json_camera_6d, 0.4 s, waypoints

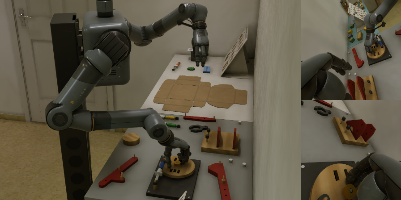R 106 248 1544, 1 91 41, 87 -21 44, 44, tips 12 11 123, 26 71 125, 6 71 125, -13 40 67. L 216 -186 1751, 1 91 41, -10 -41 91, 96, tips 17 13 122, 29 -106 123, 6 -107 125, -13 -40 67. Base. Camera 907, -1 -91 -41
{"right": {"position": [0.106, 0.248, 1.544], "rotation": [-0.486, -0.352, 0.800, 0.874, -0.211, 0.438], "gripper": 0.044, "thumb": [0.012, 0.011, 0.123], "index": [0.026, 0.071, 0.125], "middle": [0.006, 0.071, 0.125], "ring": [-0.013, 0.040, 0.067]}, "left": {"position": [0.216, -0.186, 1.751], "rotation": [-0.995, 0.055, -0.089, -0.103, -0.408, 0.907], "gripper": 0.096, "thumb": [0.017, 0.013, 0.122], "index": [0.029, -0.106, 0.123], "middle": [0.006, -0.107, 0.125], "ring": [-0.013, -0.040, 0.067]}, "base": [0.000, 0.000, 0.000]}

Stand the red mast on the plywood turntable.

{"right": {"position": [0.106, 0.245, 1.544], "rotation": [-0.487, -0.351, 0.800, 0.873, -0.211, 0.439], "gripper": 0.030, "thumb": [0.017, 0.023, 0.123], "index": [0.026, 0.070, 0.125], "middle": [0.006, 0.070, 0.124], "ring": [-0.013, 0.041, 0.066]}, "left": {"position": [0.215, -0.186, 1.752], "rotation": [-0.995, 0.055, -0.089, -0.104, -0.407, 0.907], "gripper": 0.096, "thumb": [0.017, 0.013, 0.122], "index": [0.029, -0.106, 0.123], "middle": [0.006, -0.107, 0.125], "ring": [-0.013, -0.040, 0.066]}, "base": [0.000, 0.000, 0.002]}
